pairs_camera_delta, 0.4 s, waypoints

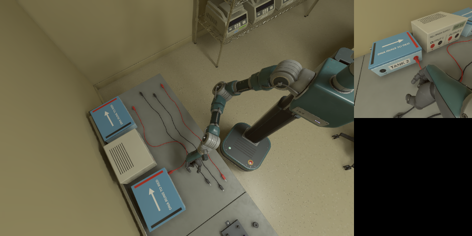R 95 297 952, 14 90 42, -95 1 31, 18, tips 14 24 124, 15 70 125, 7 43 74, -10 40 66, -22 39 59. Base. Camera 1077, -5 -38 -92

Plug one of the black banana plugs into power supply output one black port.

position x=+53 y=+5 z=-8 rotation rx=-1.4 ry=-16.7 rz=-19.8 grip=+1 thumb thumb_x=+0 thumb_y=+0 thumb_z=+0 index index_x=+0 index_y=+0 index_z=+0 middle middle_x=+0 middle_y=+0 middle_z=+0 ring ring_x=+0 ring_y=+0 ring_z=+0 little little_x=+0 little_y=+0 little_z=-1 | base forward=+0 left=+0 turn_left=+0.0
